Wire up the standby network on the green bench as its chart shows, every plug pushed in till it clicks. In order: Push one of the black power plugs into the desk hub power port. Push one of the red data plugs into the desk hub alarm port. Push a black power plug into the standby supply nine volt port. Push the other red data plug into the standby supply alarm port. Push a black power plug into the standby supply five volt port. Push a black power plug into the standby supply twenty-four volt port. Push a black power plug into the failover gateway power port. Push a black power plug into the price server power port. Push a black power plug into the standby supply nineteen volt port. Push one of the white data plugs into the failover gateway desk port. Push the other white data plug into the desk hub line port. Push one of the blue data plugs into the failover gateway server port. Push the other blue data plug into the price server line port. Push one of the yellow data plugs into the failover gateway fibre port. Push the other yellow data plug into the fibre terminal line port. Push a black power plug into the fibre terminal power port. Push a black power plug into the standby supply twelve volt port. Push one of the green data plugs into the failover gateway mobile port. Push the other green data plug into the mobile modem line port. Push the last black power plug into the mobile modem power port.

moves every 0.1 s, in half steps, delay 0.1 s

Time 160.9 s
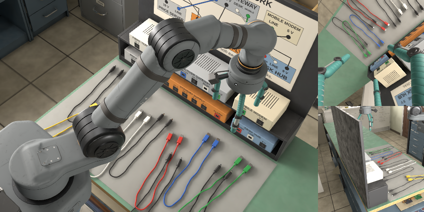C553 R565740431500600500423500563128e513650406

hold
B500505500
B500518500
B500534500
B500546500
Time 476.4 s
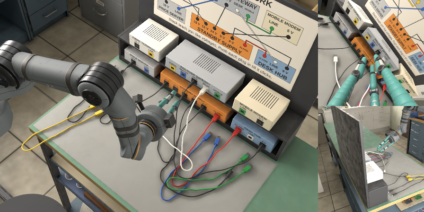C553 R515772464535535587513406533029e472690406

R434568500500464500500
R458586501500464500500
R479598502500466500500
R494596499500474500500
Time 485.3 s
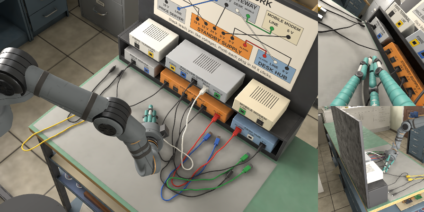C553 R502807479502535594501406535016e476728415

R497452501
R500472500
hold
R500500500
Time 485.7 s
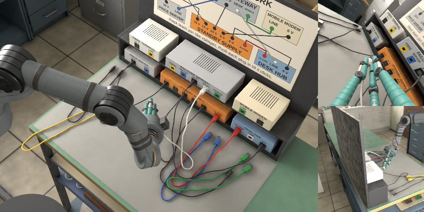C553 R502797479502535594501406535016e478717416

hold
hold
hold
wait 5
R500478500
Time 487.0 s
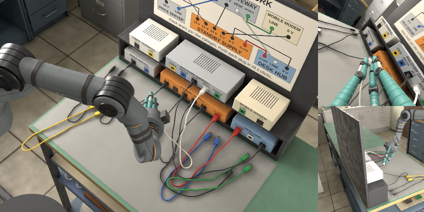C553 R502786479503535593501407535016e478707416

R497418501
R500432500
R500450500
R500474500
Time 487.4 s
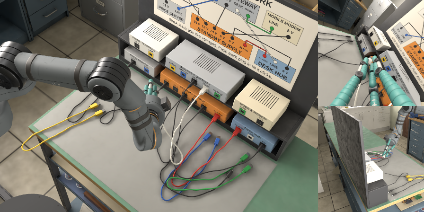C553 R502769479502535594501406535016e476689417

hold
hold
hold
hold
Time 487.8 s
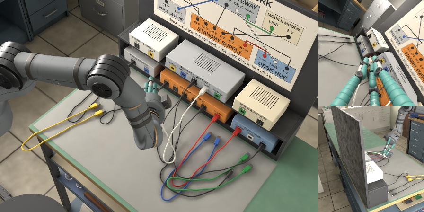C553 R502768479502535594501406535016e476689417

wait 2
B500498500
B500496500
B500495500
B500494500
B500492500
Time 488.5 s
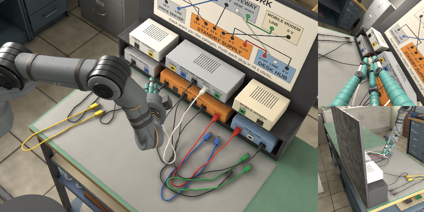C553 R504768478502535594501406535016e477689415

B500491500
B500490500
B500490500
B500490500
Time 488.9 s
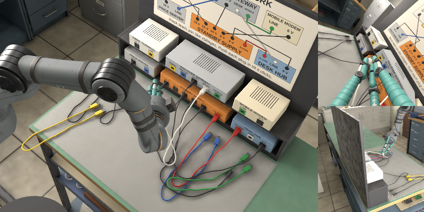C553 R507768475502535594501406535016e480689413

B500490500
B500490500
B500490500
B500491500
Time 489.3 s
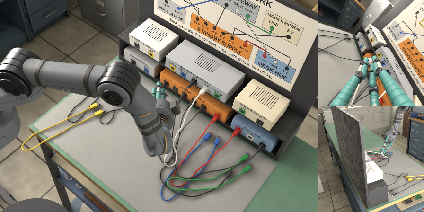C553 R509768473502535594501406535016e483689411

B500492500
B500494500
B500495500
B500497500
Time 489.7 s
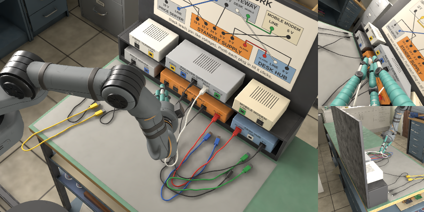C553 R512768471502535594501406535016e485689409

B500498500
hold
B500499500
B500497500
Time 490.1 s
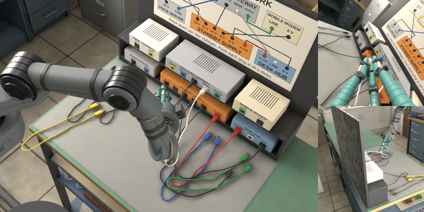C553 R513768470502535594501406535016e486689408

B500495500
B500494500
B500493500
B500491500
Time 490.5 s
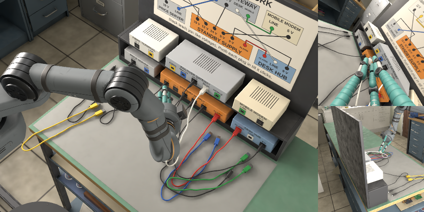C553 R514768469502535594501406535016e488689407

B500490500
B500490500
B500490500
B500490500
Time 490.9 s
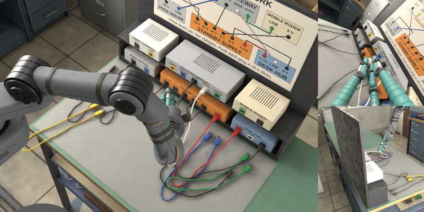C553 R517768466502535594501406535016e491689404

B500490500
B500490500
B500491500
B500492500
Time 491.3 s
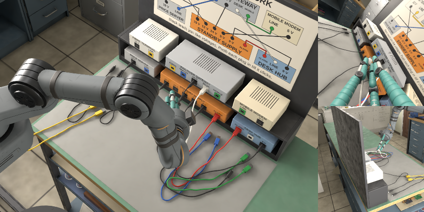C553 R521768463502535594501406535016e495689401

B500493500
B500495500
B500496500
hold
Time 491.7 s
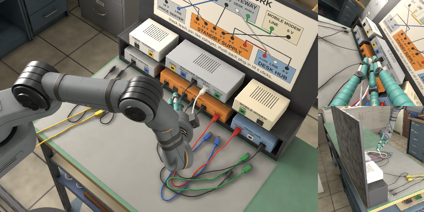C553 R523768462502535594501406535016e497689399

hold
B500499500
B500497500
B500496500
